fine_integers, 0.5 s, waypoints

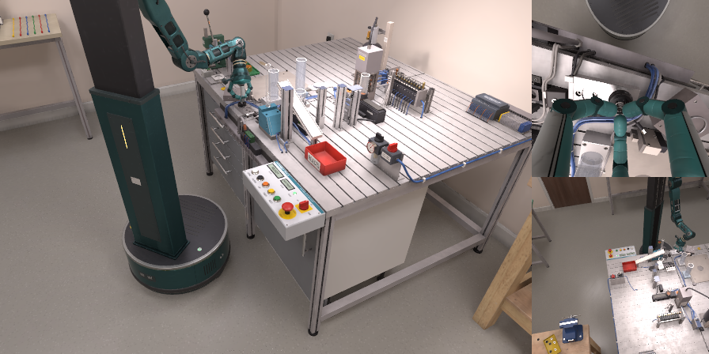R 380 -209 46, 0 0 -100, 80 61 0, 10, tips 0 -14 136, 11 6 136, -11 6 137. Base. Camera -1108 -1016 887, 72 33 -61, 41 -91 -1
38046,-20858,4571,-13945,-28139,-39,960,0,-1414,13600,1081,624,13593,-1097,633,13651,0,0,0

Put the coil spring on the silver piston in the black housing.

38299,-20819,3648,-13943,-28135,-42,0,0,-1205,13479,881,424,13393,-895,332,13456,0,0,2
